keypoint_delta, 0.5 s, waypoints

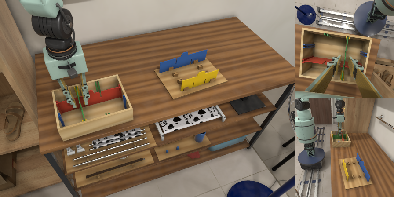R -262 691 589, 0 100 0, -93 0 -37, 32. Camera 784, 1 76 66, 100 -2 0

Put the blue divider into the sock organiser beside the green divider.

R501462501
